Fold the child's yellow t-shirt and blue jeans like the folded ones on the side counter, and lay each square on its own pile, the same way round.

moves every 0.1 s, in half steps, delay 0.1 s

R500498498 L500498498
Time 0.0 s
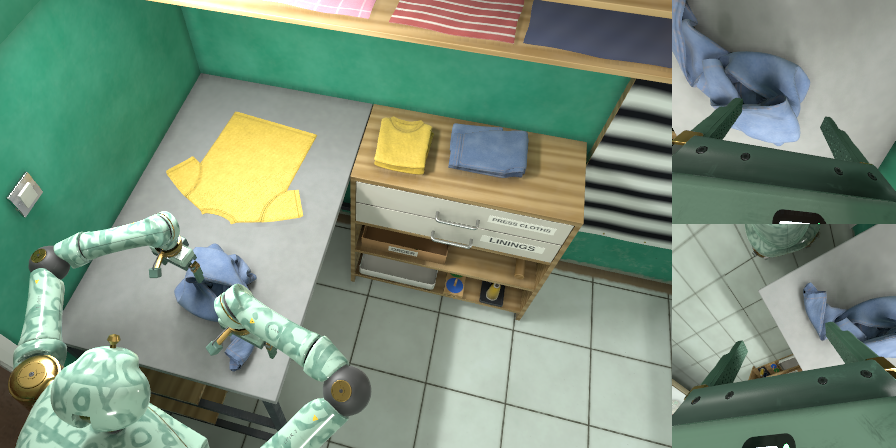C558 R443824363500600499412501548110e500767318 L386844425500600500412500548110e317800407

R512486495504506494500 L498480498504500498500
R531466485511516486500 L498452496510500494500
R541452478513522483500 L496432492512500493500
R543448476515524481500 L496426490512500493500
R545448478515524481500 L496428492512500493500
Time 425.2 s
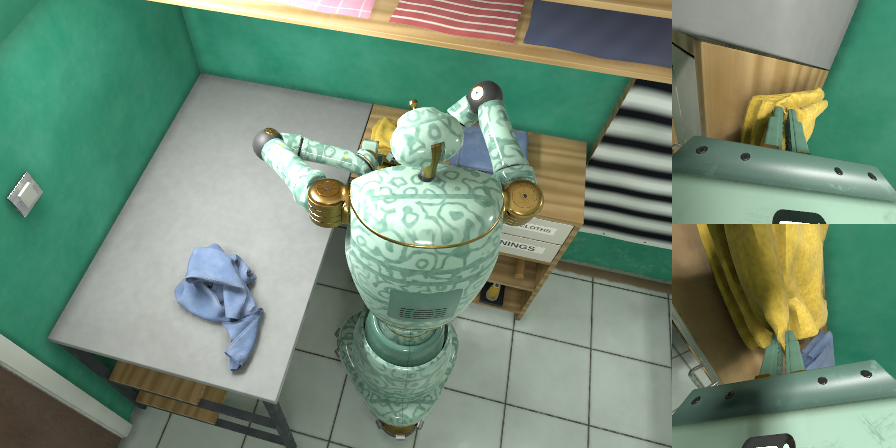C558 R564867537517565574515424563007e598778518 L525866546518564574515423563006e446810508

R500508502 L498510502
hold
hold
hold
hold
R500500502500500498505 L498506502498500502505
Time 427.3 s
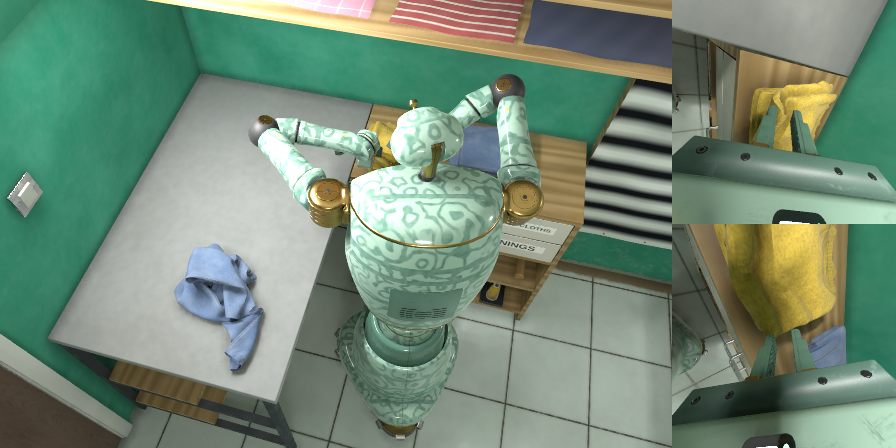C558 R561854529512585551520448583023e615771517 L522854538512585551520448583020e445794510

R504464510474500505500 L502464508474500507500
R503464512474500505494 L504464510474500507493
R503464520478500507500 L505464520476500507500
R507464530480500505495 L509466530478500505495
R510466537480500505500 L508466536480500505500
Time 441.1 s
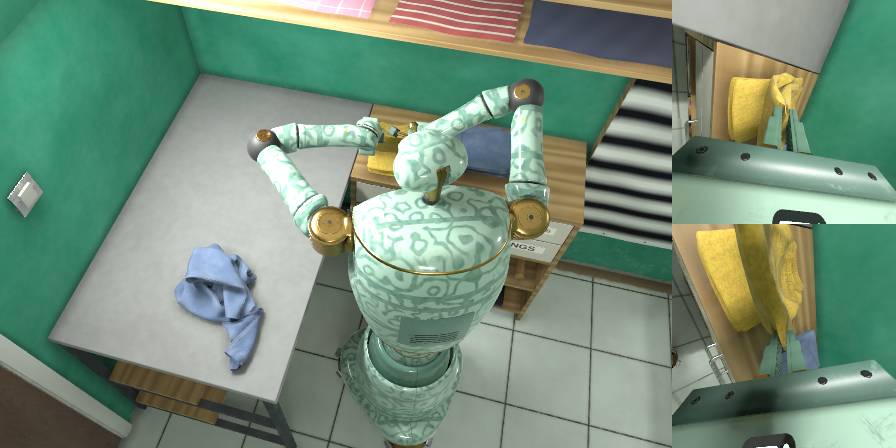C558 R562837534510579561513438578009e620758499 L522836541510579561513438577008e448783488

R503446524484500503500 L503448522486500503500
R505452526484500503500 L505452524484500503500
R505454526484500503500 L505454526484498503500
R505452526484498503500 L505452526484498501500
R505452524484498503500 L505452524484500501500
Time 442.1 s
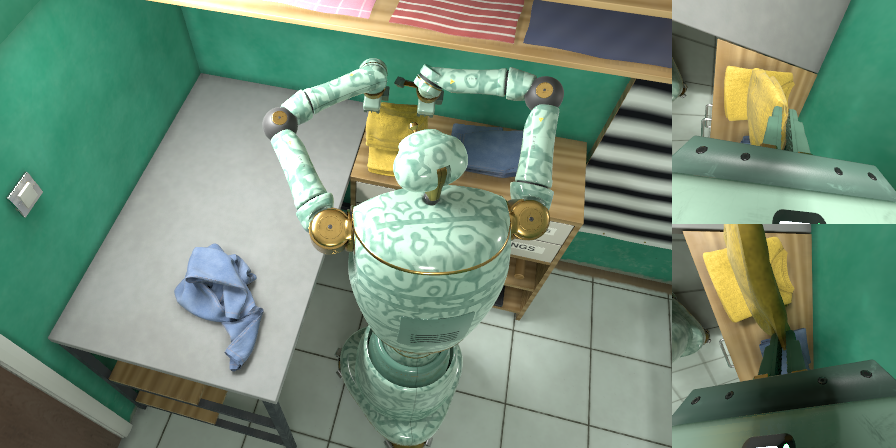C558 R563816545506591540514459590009e626754496 L524815552506591541514459590008e459771491

hold
hold
hold
hold
hold
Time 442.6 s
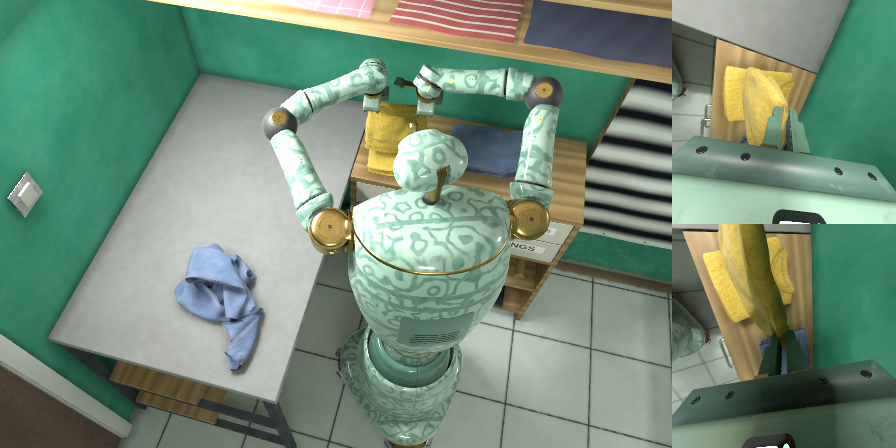C558 R563816545506591541514459590009e626754496 L524815552506591541514459590008e459771491

hold
hold
hold
R503498524502500498500 L503498522502498500500
R506498550506500498500 L506498546506498500500
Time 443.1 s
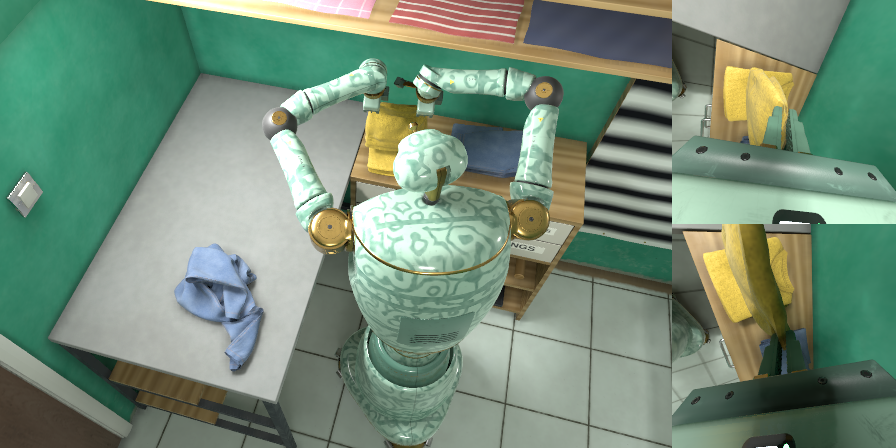C558 R563816546506591541514459590009e626754496 L524815552506591541514458590008e460772492

R507498560510498498500 L507498558508498498500
R507496558510498498500 L505498558510498498500
R507494558510498498500 L507496554510498498500
R505496558510498498500 L507496554510498498500
R505498558510500498500 L507496558510498498500
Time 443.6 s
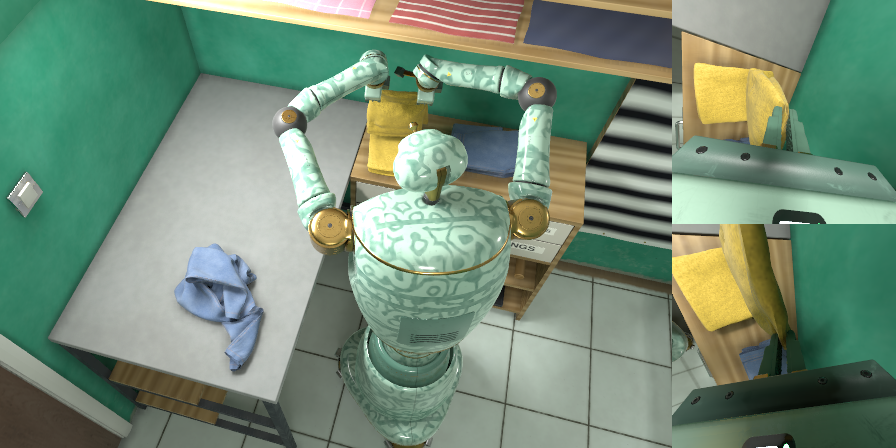C558 R565815562507588548512452587009e622758499 L526815567506588548512452587008e468776496

R507498558510500498500 L505498558510500498500
R507500556510498498500 L507502556512500499500
R507504554510500498500 L509504556512500499500
R507508554510500498500 L509506556510500498500
R507506556512500499500 L509506556510500498500
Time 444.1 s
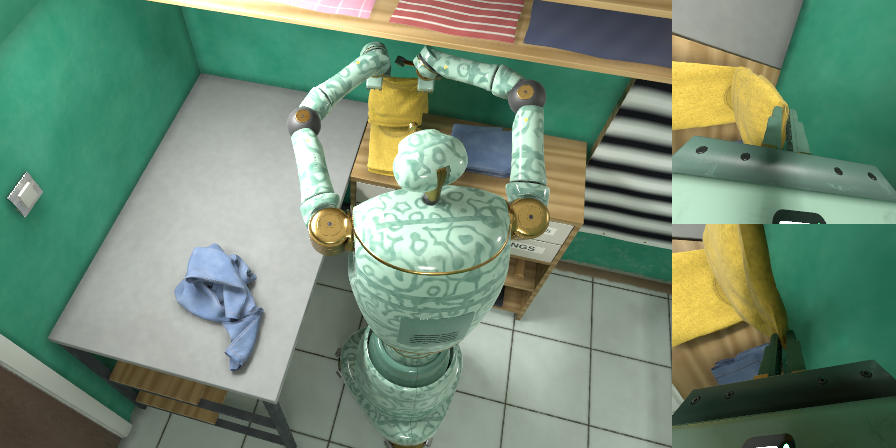C558 R567816578508583555511444582009e617763502 L527815583507583555511445583008e478780500

R507506556510500500500 L509508556512500497500
R508506550510500500500 L510506552512500497500
R505504530 L507504532
R502502510
L500498498
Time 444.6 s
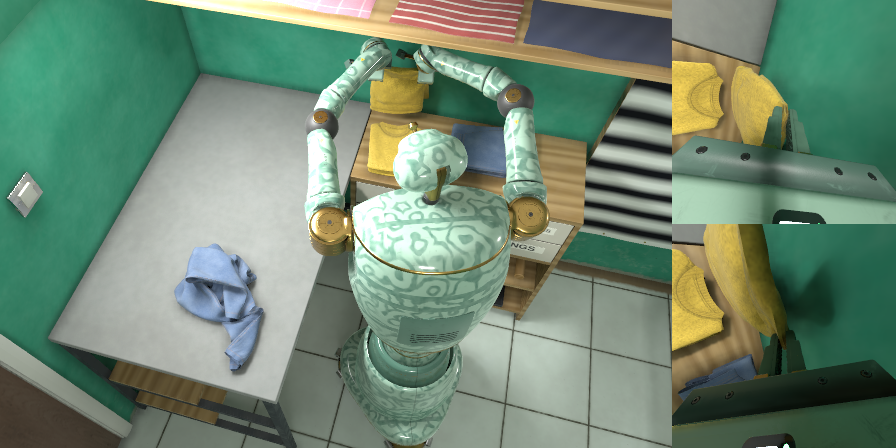C558 R569818590509579560511439578009e614768504 L529818596508579560510439579008e487784501

hold
R500500498
R500502496 L500502498
R499508488502500500500 L499508488502500500500
R497514480 L497516480e468498497
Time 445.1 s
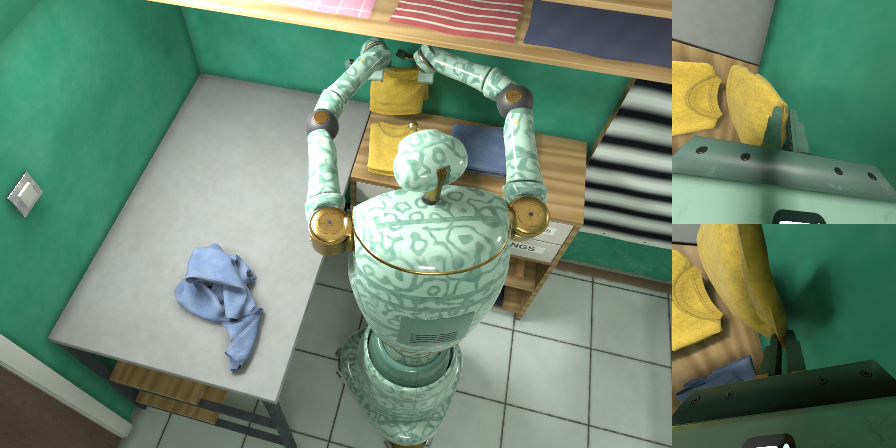C558 R569819590509579561510438578009e614768504 L529818595508579561510438578008e484785501

R497518476502500500500 L497520476502500500500
R497518474502500498500 L497518474502500500500
R495518468502500498500 L495518468502500500500
R496516462502500500500 L494518462
R496516458502500500500 L494516458502500498500
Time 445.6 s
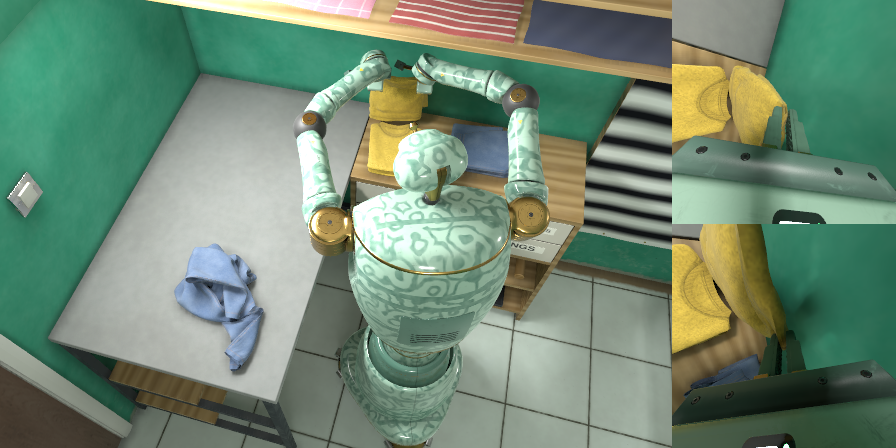C558 R568824583509577563510437577009e619767503 L528824588508577563510437577008e474785500

R496518458502500500500 L496516458
R496518462502500500500 L494518460502500500500
R496518464504500500500 L494520464502500500500
R496520464 L496520464502500500500
R496520464502500498500 L496518464502500500500
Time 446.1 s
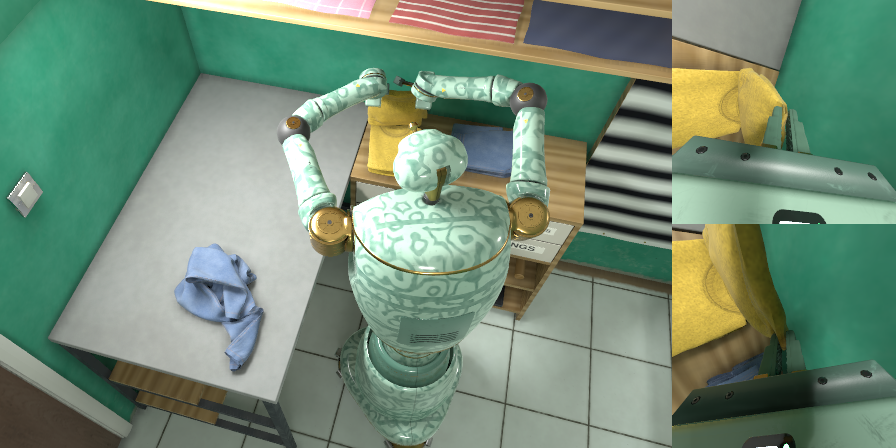C558 R566829572509576565510434575009e622765503 L527829578508576565510435575008e465786497

R496520466502500498500 L496518466504500500500
R496520466502500500500 L496520466
R495522468504502500500 L496522466502500498500
R495526468 L495524468504500498500
R495528468504500498500 L495528470504500500500
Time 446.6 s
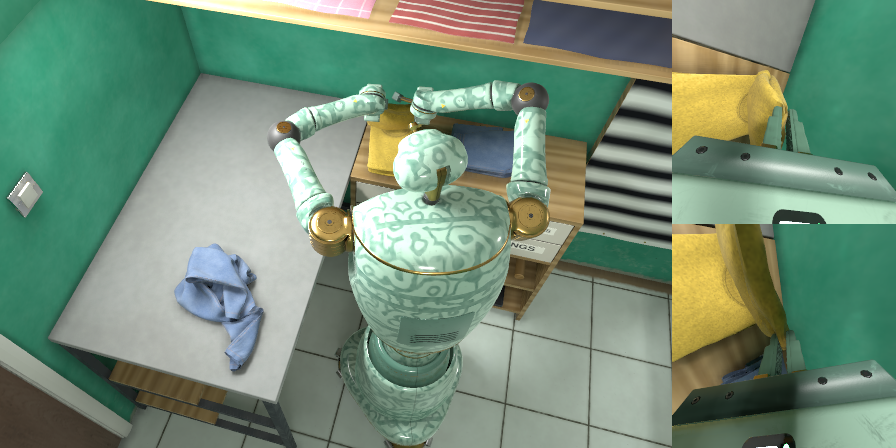C558 R565835563510574567510432573009e622766503 L526835568509574567509432573008e458789495

R495528468504500498500 L495528470504500500500
R495526470504500500500 L497526470504500500500e484508493
R495526470504500500500 L495526468504500500500
R497528470504500498500 L497528470504500500500
R497530472504500498500 L497530474504500498500
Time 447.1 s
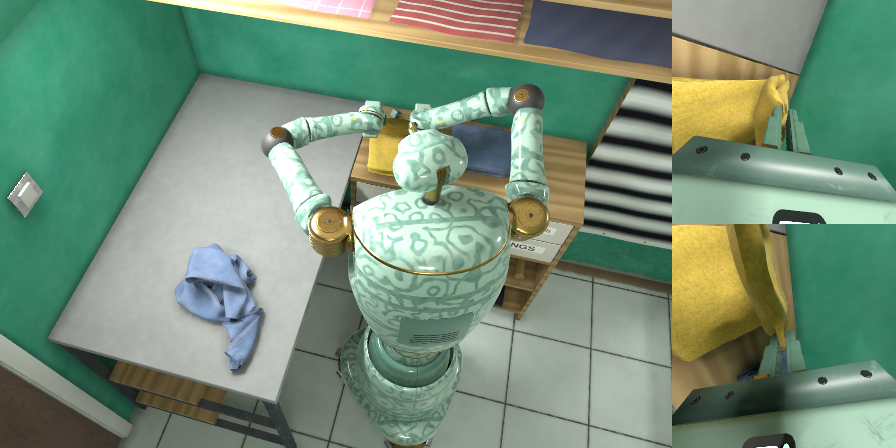C558 R564843555510571570509430570009e619767504 L524842560509571570509429570008e454792493

R495532474504500500500 L495532474
R497532476 L495530474502500500500
R497530474502500500500 L497530474504500500500
R497528474504500498500 L497530474
R497528474504500498500 L497528474504500500500
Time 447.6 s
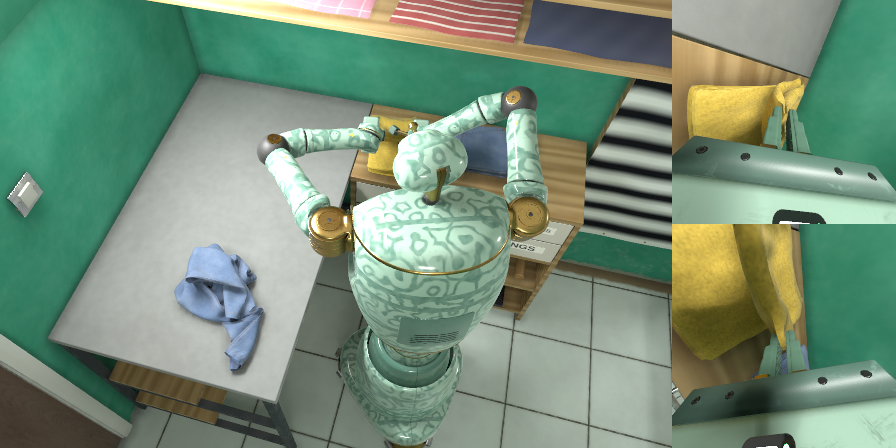C558 R563852548510569572509427568009e615771505 L524851553509569572509427568008e451799491

R495528472504500500500 L495528474504500500500
R495528472504500500500 L497528472504500498500
R497526474504500500500 L497524472504500498500
R497516482 L497514484
R500504494
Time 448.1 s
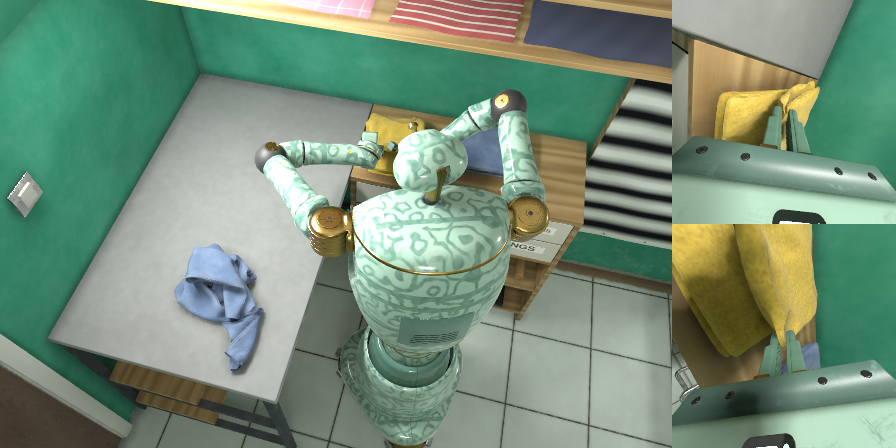C558 R562859541510566574509425565009e610775506 L523858546510566574508425565008e449804489

hold
hold
L500498498
hold
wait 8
R500504492502500500500 L500504492502500500500
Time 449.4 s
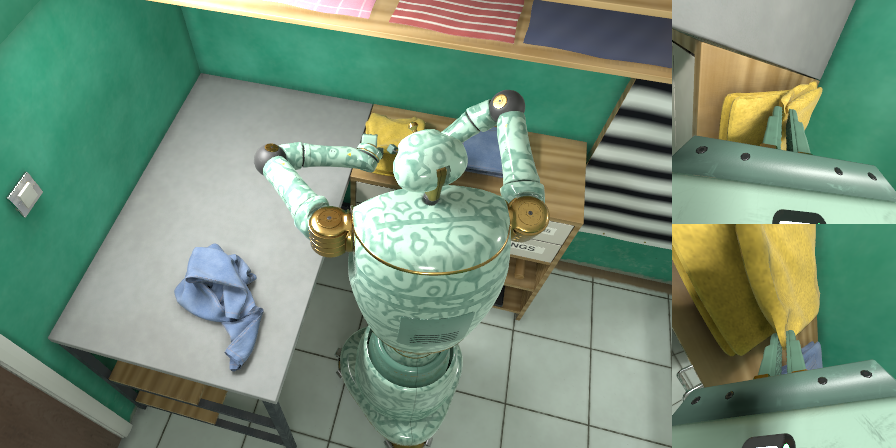C558 R562859541510566574509425565009e610775506 L522859546510566574508425565008e449804489

R499510486 L501510486
R499512484502500498500 L499510484502500500500
R499512484 L499510484502500500500
R499512484502500500500 L501510484
R501510484e486502499 L501510486502500500500
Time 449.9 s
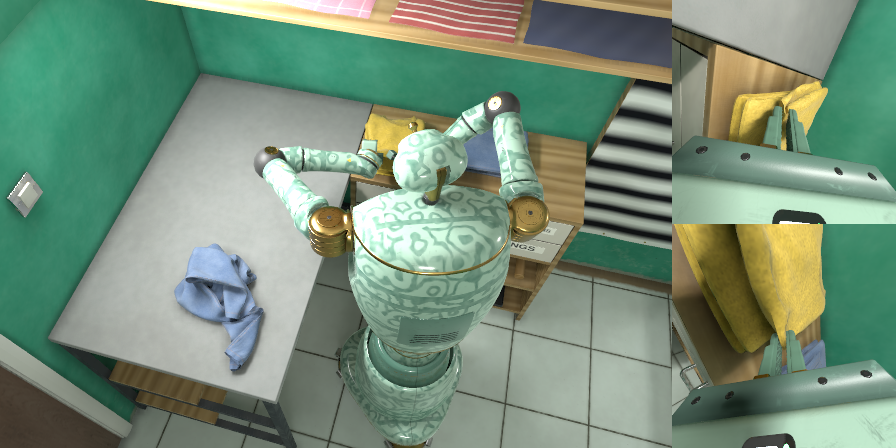C558 R562863537511565576508424564009e607777507 L522862543510565576508424564008e449807489

R500504490502500500500e484496497 L500506490
R500500496
hold
hold
R500498498492500502500 L500498500494500500500
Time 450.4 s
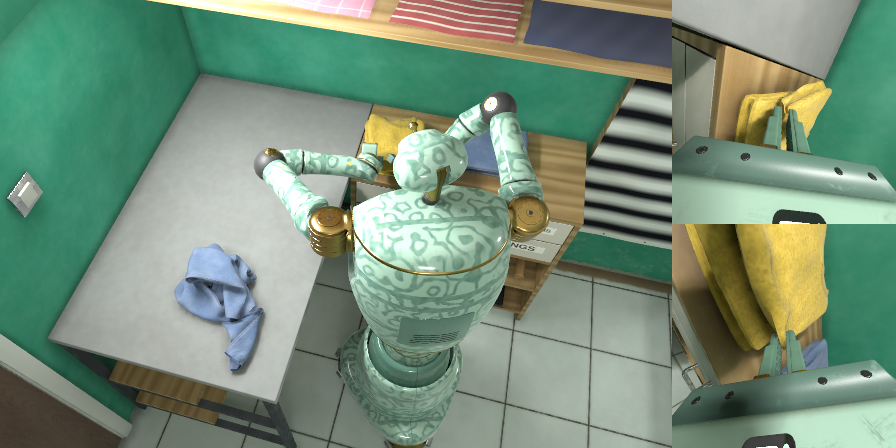C558 R562863536511564576508423563009e605776506 L522863541510564576509423564008e449808488

R500494498484500503514 L500496500486500501514e506474508
R500494500482500503500 L500494500482500503500
R500494498482498503517 L500494498482502503506
R498496494478498503500 L500496494478502503500
R498498490476500505505 L498498490476500503505
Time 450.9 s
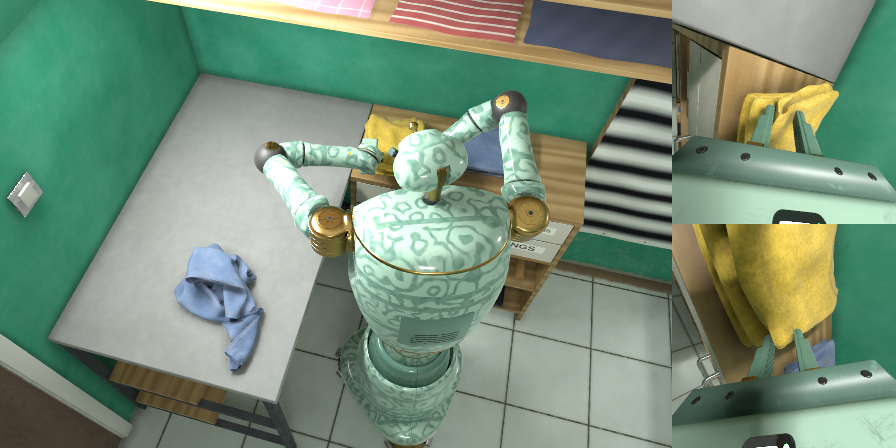C558 R562862536508576564510436576028e614775506 L522862541509576564510435575027e450801490

R500500490474500505500 L499498488474500503500
R500500490474500503506 L499500488474500505506
R499498488474500503500 L499500488474500505500
R499498488474500503503 L499498488474500505503
R498496490474500503500 L498496490472500505500
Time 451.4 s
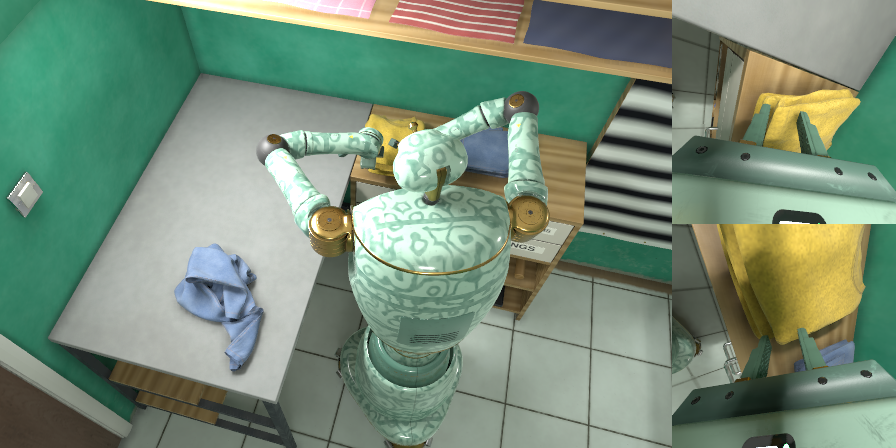C558 R562862533506590543512456589042e621777506 L522862538506590544512456589041e452796492

R498496490472500505503 L498496490472500505503
R498496490470500505500 L498494490472500503500
R500490490472500505500 L500490490472500503500
R500472494480500503500 L500472496478500503500
R500454500486500501500 L502454500486500503500
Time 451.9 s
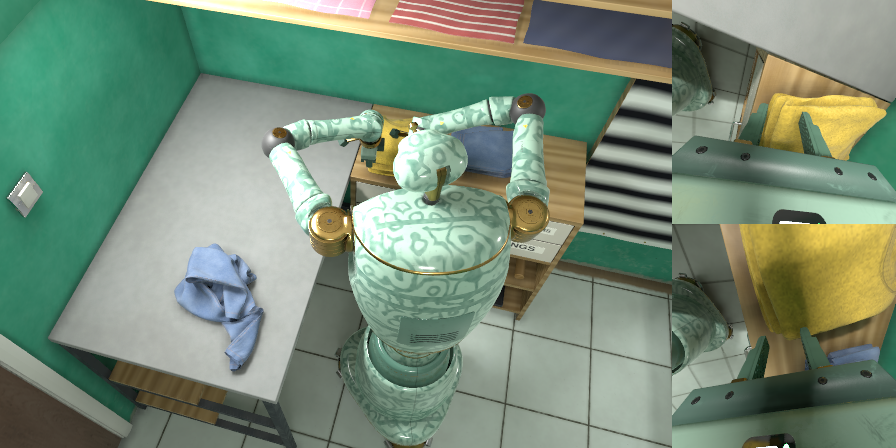C558 R561859531502598520513480597045e625778506 L522859536503598520513480597044e457791494

R500444502490500502500 L500444502490500502500
R502444506492500502495 L500444506492500502495
R503446516494500500500 L501446518494500502500
R503450528496500500495 L503450528496500502495
R502450534496500500500 L503450532
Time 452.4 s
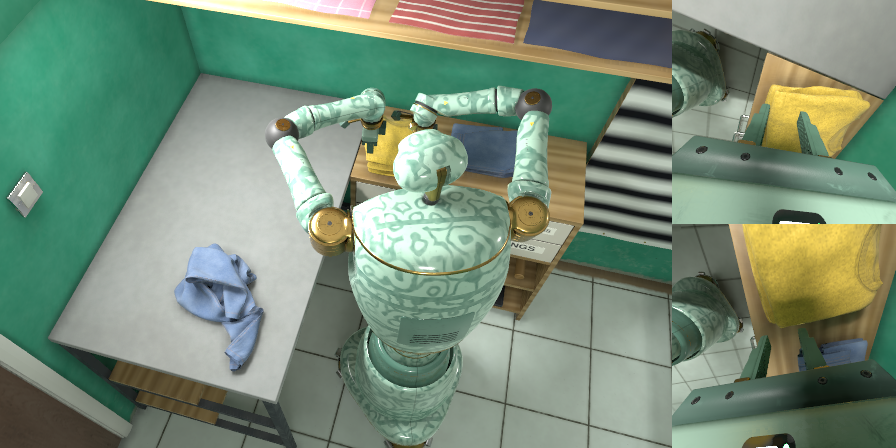C558 R562845535502599513513487598035e626771504 L522844540502599513514487598034e460782495

R502450534498500500496 L504450534498500500496
R503450532498500500500 L504450534498500500500
R503454528 L503454532498500500500
R503470518498500500500 L501472518
hold
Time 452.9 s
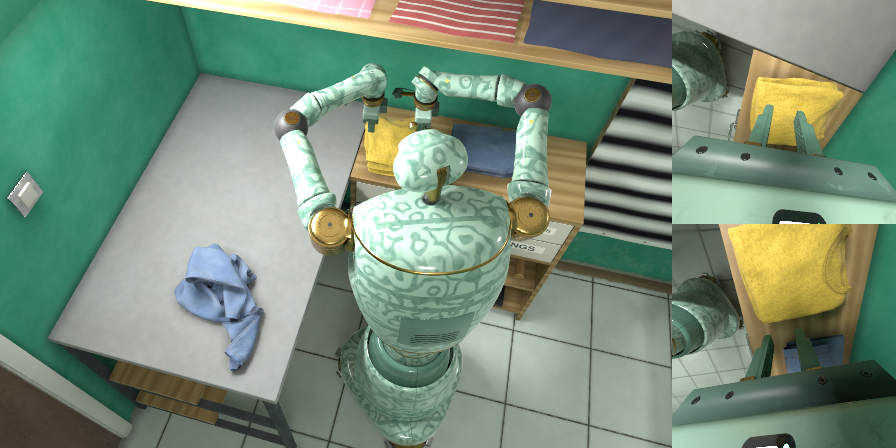C558 R562833543501599510513490599031e624766503 L523833548502599511514489599030e466778496

hold
hold
R503524520498500502511 L503524520498500502511
R506550542496500502523 L508550540494500502523
R508564552494500502500 L510564551492500502500
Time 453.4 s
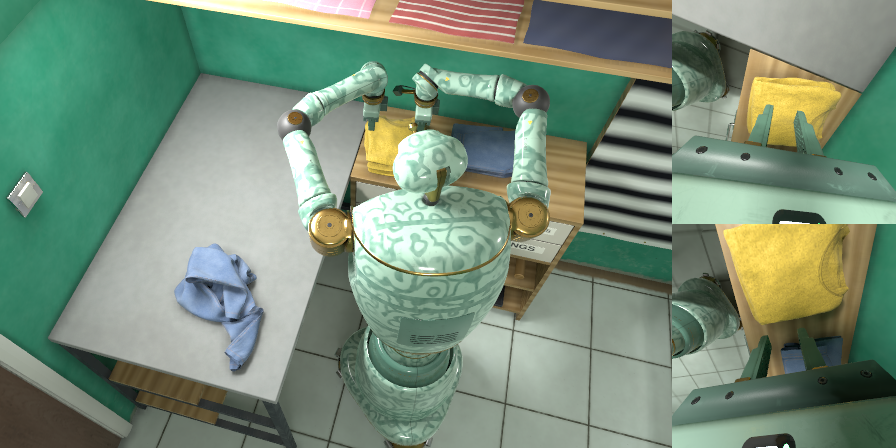C558 R563838547501600508514492599054e622771504 L524838552501600508514491599054e471782498

R508560550494500500511 L510560551494498500511
R508558548494500500500 L510558549494500500500
R506556546496500502512 L510556549494500502512
R506550542496500502500 L508552542496500502500
R506542536 L508544536498500502500
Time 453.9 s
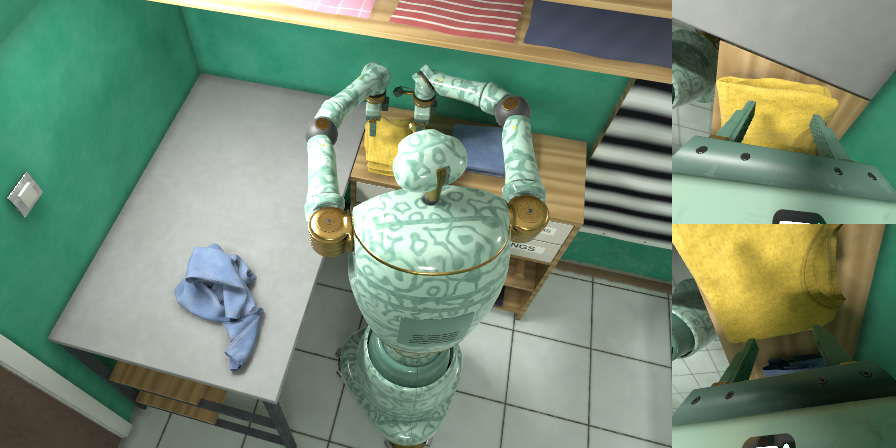C558 R565854560500600502513498599077e614784508 L526853566500600501513499599077e489794502

R505536528498500500500 L507536530498500500500
R503522516 L503522516
hold
R498498500 L500500500
hold
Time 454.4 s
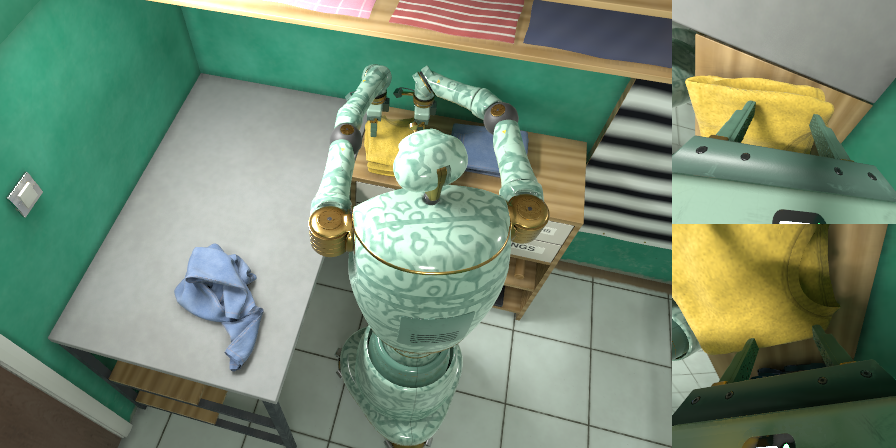C558 R566860564500600501513499599077e610789509 L526859570500600500513500599077e502799501

hold
hold
L500498500
hold
hold
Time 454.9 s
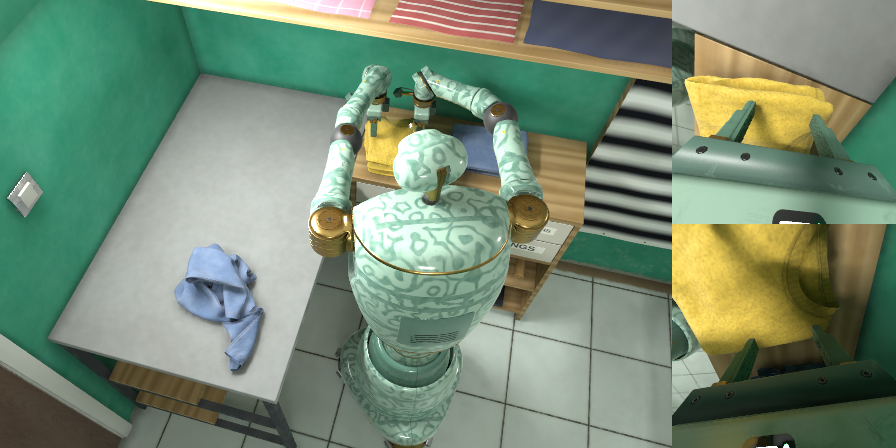C558 R566859565500600501513499599077e610789509 L527859570500600500513500599077e503799501

L500500500
R500504500 L500504500
R500508500 L502508498
R500510498 L502510498
R500510498 L500510498
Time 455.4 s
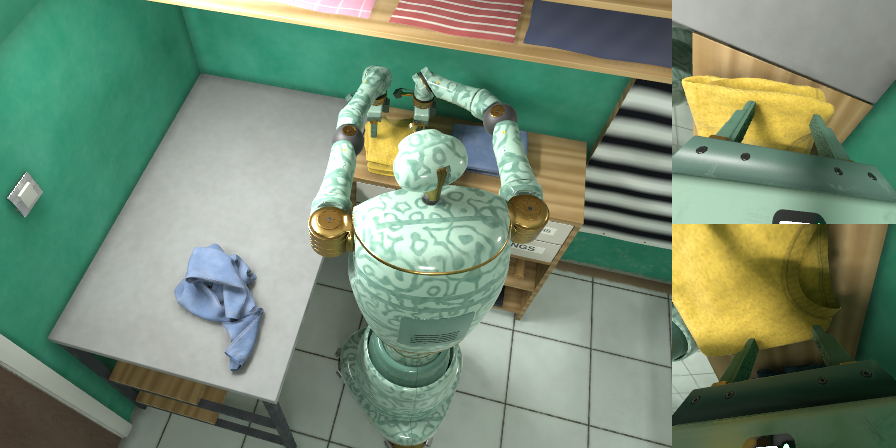C558 R566861565500600501513499599077e609790509 L527860570500600500513500599077e504800501

R500510500 L500510498
R500510500 L500510500
R500510498 L500510500
R500510498 L500510500
R500510498 L500510498e528510495
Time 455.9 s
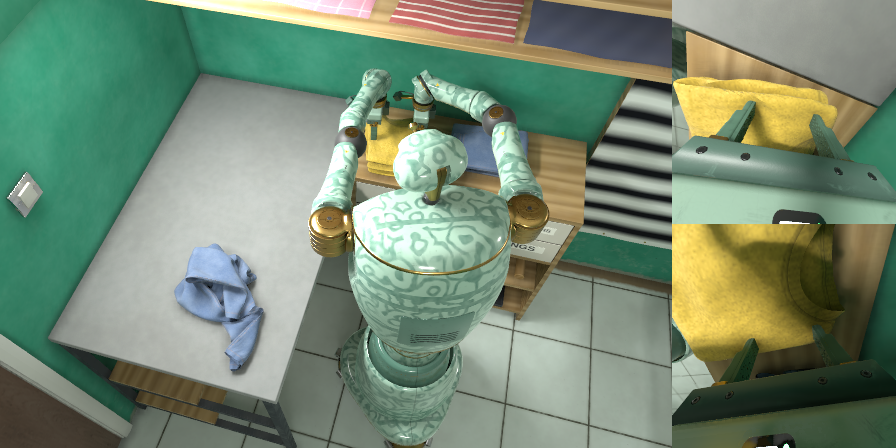C558 R566864565500600501513499599077e609792509 L527863570500600500513500599077e506802500

R500510500 L500510498e532508491
R500510500 L498512496e520508497
R500510498 L500510498e498508502
R500510498 L500510498e480504507
R500510500 L498512498e472504507
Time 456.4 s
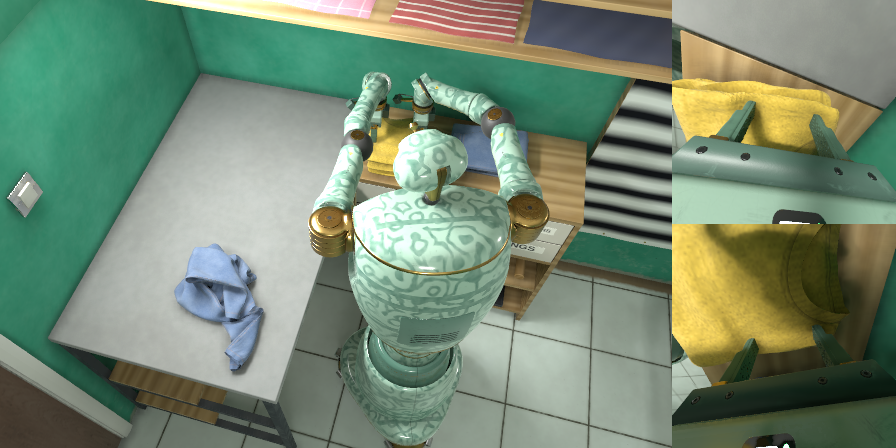C558 R566867565500600501513499599076e609793509 L527866570500600500513500599076e509803500

R500512500 L498510496e476504505
R500496500 L500498500e510500498
hold
hold
hold
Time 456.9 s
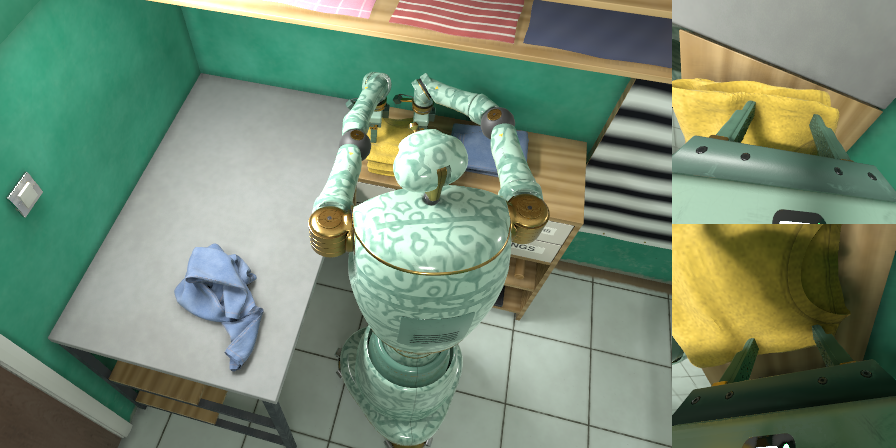C558 R566867565500600501513499599076e608793509 L527866570500600500513500599077e509803500

hold
hold
R500480498 L500482500e478490505
R500460498498500500500 L500462500
R500452500 L498452498
R500452498500500500493 L500452496500500500492
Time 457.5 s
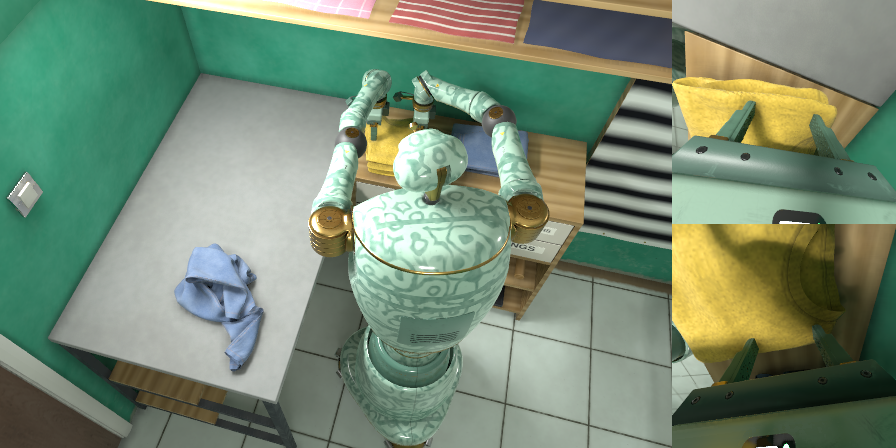C558 R566862565500600500513500599077e609789509 L527861570500600500513500599077e503799501

R499448486 L499450488502500500493
R499442474502500500493 L497444478504500500495
R500438466504500500500 L493440468
R500436464504500500494 L494438466502500498491e436454497
R502436464504500498500 L495438468504502498500
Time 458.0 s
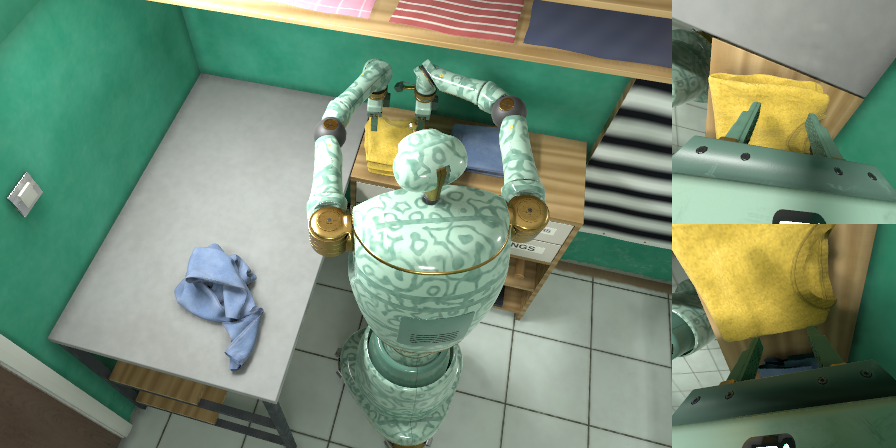C558 R566847559500600502514498599057e617778507 L526846565500600503513497599056e486790502

R500436464504500498493 L493438468504502500494
R498436464504500500500 L493438468504500500500
R500438464504500500500 L495438468
R501460476 L497460478500500498500
R500484490 L498484490
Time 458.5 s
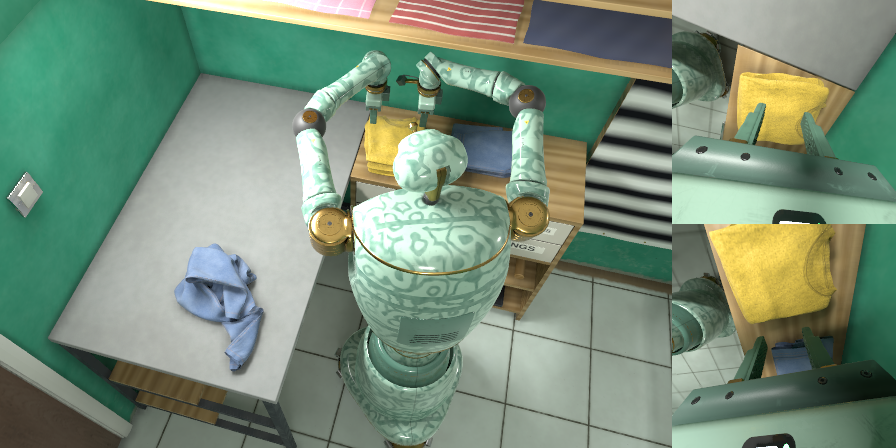C558 R565830550500600507513493599050e623767503 L525830557501600507514493599051e476780499

L500498498500500500500
hold
hold
B500501503
B500502510
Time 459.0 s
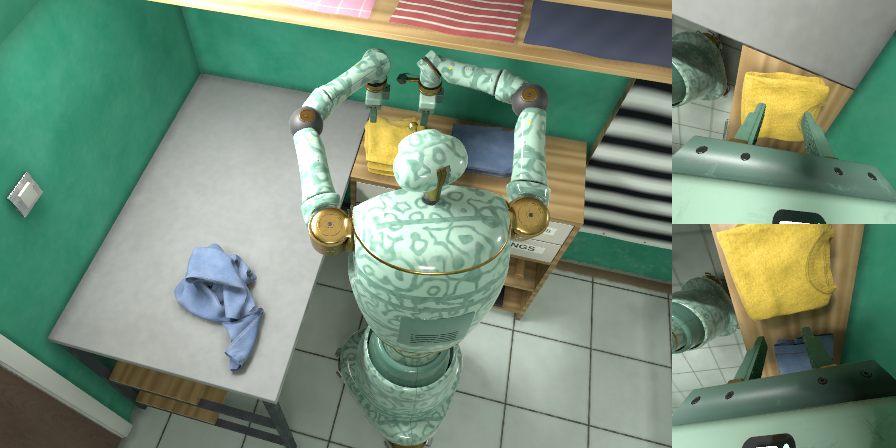C558 R565829550500600507513493599050e622766503 L525829556501600507514493599051e475779499

L498500500 B501504518
B502507527
B502509535
B502511542
B502512549
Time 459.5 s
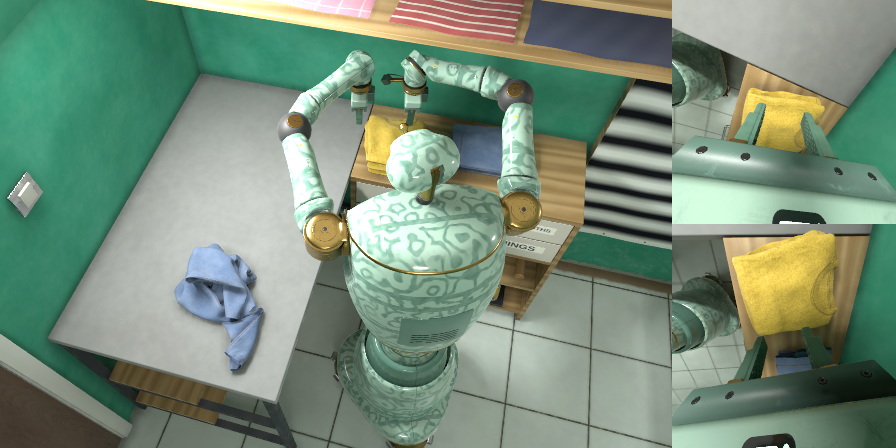C558 R548830551500600506504494600050e607767511 L507830554500600507504493600051e462779490

B502514556
B502516562
B503517567
B503518571
B503519576
